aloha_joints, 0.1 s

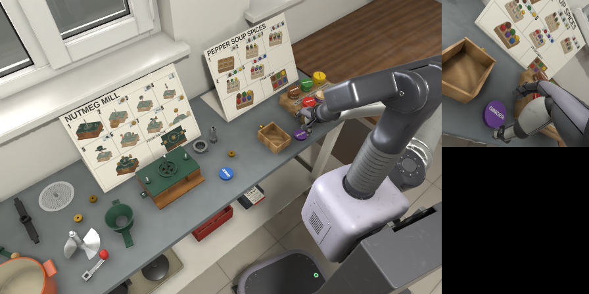R joints 107 69 50 122 42 53 -101, 472 -214 59, 0 0 -100, 100 -9 0, 68, tips 12 -1 104, 20 79 105, 5 79 105, -8 33 55. Torso joints 694. Base. Camera -162 418 1019, 55 -25 -79, -41 -91 0
[1.870, 1.206, 0.878, 2.137, 0.739, 0.923, -1.768, 0.84, 0.012, -0.001, 0.104, 0.020, 0.079, 0.105, 0.005, 0.079, 0.105, -0.008, 0.033, 0.055, 0.694, 0.000, 0.000, 0.000]

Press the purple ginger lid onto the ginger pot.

[1.861, 1.202, 0.874, 2.134, 0.726, 0.916, -1.755, 0.84, 0.012, -0.001, 0.104, 0.020, 0.080, 0.105, 0.005, 0.080, 0.105, -0.008, 0.033, 0.056, 0.694, 0.000, 0.000, 0.000]
